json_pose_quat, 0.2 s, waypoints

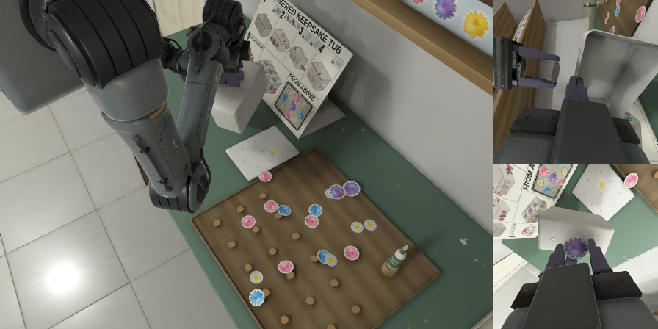R 387 -49 269, 24 14 -96, -72 -63 -28, 47. L 385 -2 220, 35 -94 -5, 25 14 -96, 2. Base. Camera -89 -654 923, 38 45 -81, 76 -66 -1
{"right": {"position": [0.387, -0.049, 0.269], "rotation": [0.116, -0.900, 0.412, -0.081], "gripper": 0.047}, "left": {"position": [0.385, -0.002, 0.220], "rotation": [0.218, -0.027, 0.723, -0.655], "gripper": 0.002}, "base": [0.000, 0.000, 0.000]}

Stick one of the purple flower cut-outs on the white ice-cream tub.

{"right": {"position": [0.397, -0.041, 0.233], "rotation": [0.115, -0.901, 0.411, -0.081], "gripper": 0.044}, "left": {"position": [0.385, -0.002, 0.221], "rotation": [0.216, -0.032, 0.722, -0.656], "gripper": 0.000}}
